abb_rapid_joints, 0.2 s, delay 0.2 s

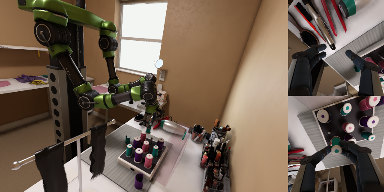R joints -12 26 89 -146 95 -54, 613 -48 185, -1 -2 -100, -26 -97 2, 17, tips 0 -18 145, 12 17 147, -12 15 146. L joints 5 7 115 31 -95 138, 523 200 178, 0 0 -100, 67 -74 0, 49, tips 0 33 145, 12 -32 146, -12 -33 147. Torso joints 616. Base. Camera 811 -703 593, -34 88 -32, 91 40 12
T_ROB_R: MoveAbsJ [-12.0,26.3,89.1,-145.8,94.6,-53.6], vmax, fine, tool0;
T_ROB_R: g_MoveTo 16.7;
T_ROB_R: Set_thumb [0.0,-17.8,144.8];
T_ROB_R: Set_index [11.5,16.8,146.6];
T_ROB_R: Set_middle [-11.5,15.2,146.1];
T_ROB_L: MoveAbsJ [4.5,7.4,115.1,30.6,-94.7,137.9], vmax, fine, tool0;
T_ROB_L: g_MoveTo 48.8;
T_ROB_L: Set_thumb [0.0,33.5,145.2];
T_ROB_L: Set_index [11.5,-32.3,146.1];
T_ROB_L: Set_middle [-11.5,-32.6,146.7];
Set_torso [616.0];
Set_base [0.0,0.0,0.0];

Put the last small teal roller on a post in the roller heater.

T_ROB_R: MoveAbsJ [-13.3,29.1,79.5,-146.4,88.0,-56.6], vmax, fine, tool0;
T_ROB_R: g_MoveTo 1.8;
T_ROB_R: Set_thumb [0.0,-9.5,142.0];
T_ROB_R: Set_index [11.5,7.8,143.6];
T_ROB_R: Set_middle [-11.5,8.7,144.1];
T_ROB_L: MoveAbsJ [4.5,7.3,115.1,30.7,-94.7,137.9], vmax, fine, tool0;
T_ROB_L: g_MoveTo 49.3;
T_ROB_L: Set_thumb [0.0,33.2,145.2];
T_ROB_L: Set_index [11.5,-32.6,146.1];
T_ROB_L: Set_middle [-11.5,-32.4,146.7];
Set_base [-0.1,0.1,0.0];
